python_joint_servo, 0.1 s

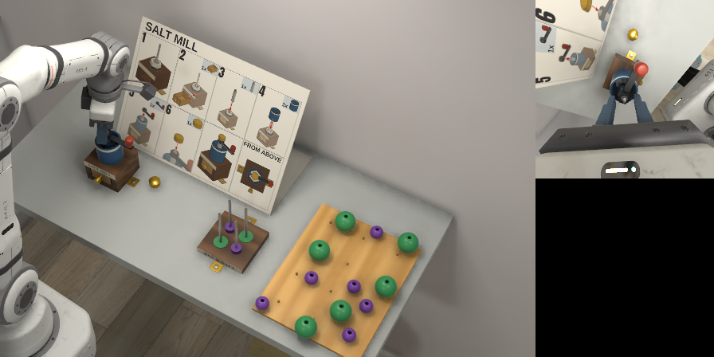R joints -10 9 116 9 59 -119, 458 97 141, -9 12 -99, -83 -56 1, 32. Torso joints 384. Base. Camera -368 -847 1563, 51 33 -79, 56 -83 2
arm.servo_j([-0.166, 0.158, 2.027, 0.155, 1.036, -2.083])
arm.gripper.move(0.032)
torso.move(0.384)
base.move(0.000, 0.000, 0.000)

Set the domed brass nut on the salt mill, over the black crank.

arm.servo_j([-0.150, 0.136, 1.997, 0.162, 1.090, -2.082])
arm.gripper.move(0.042)
